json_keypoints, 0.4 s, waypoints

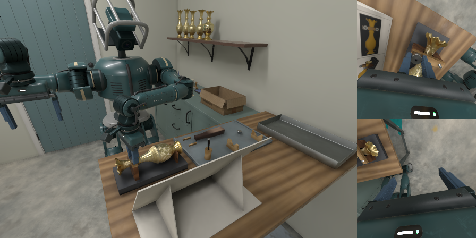R 349 -350 1117, 0 0 -100, 0 -100 0, 110. L 478 -93 962, 0 0 -100, -98 -19 0, 27. Base. Camera 978 -179 1379, -78 42 -46, 47 88 2
{"right": {"points": [349.2, -350.2, 1237.2, 349.2, -285.1, 1117.2, 349.3, -415.1, 1117.2]}, "left": {"points": [478.4, -92.6, 1081.8, 455.2, -97.3, 961.9, 501.2, -88.1, 961.8]}, "base": [0.0, 0.0, 0.000]}

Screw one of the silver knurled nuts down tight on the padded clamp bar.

{"right": {"points": [349.0, -350.2, 1237.7, 349.0, -285.2, 1117.7, 349.0, -415.2, 1117.7]}, "left": {"points": [479.3, -91.0, 1081.8, 471.5, -84.5, 961.9, 486.8, -97.4, 961.8]}, "base": [-0.6, -0.1, 0.000]}
